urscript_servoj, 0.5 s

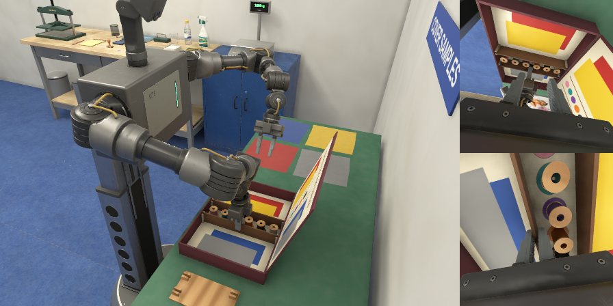R joints 78 0 -116 93 -64 -14 5, 416 -24 844, 0 0 -100, 3 100 0, 9. L joints 80 57 -87 122 -60 7 64, 431 213 1034, -2 -53 -85, 100 -3 0, 40. Torso joints 840. Base. Camera 699 -841 1752, -30 77 -56, 93 37 0
servoj([1.3606, 0.0001, -2.0292, 1.6293, -1.1252, -0.2393, 0.0801]) # right
rq_move(234) # right
servoj([1.3978, 0.9866, -1.5105, 2.1281, -1.0492, 0.1305, 1.1085]) # left
rq_move(163) # left
set_torso([0.840])
set_base([0.000, 0.000, 0.0000])

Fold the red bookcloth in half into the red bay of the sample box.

servoj([1.4351, 0.0155, -1.9731, 1.7254, -1.1911, -0.1982, 0.1562]) # right
rq_move(218) # right
set_base([0.000, 0.000, -0.0001])
